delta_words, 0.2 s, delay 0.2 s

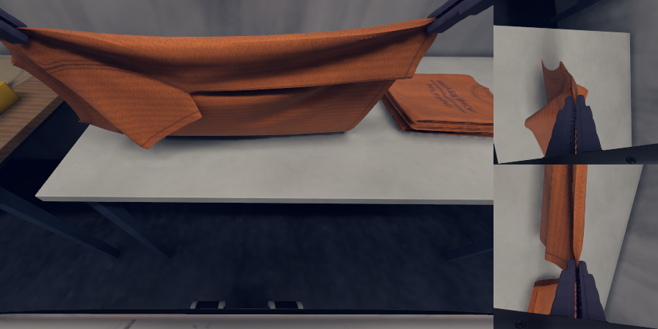R 293 95 353, -4 78 62, -5 -63 78, 4. L -327 96 314, -4 78 62, -5 -62 78, 4. Base. Head 0 52. Camera 409, 0 78 62, 100 0 0

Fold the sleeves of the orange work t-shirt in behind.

R right 4 up 72 near 43 tipaway 10 cw 1 close 4 L right 3 up 72 near 29 tipaway 10 cw 1 close 4 B500500500 E500500
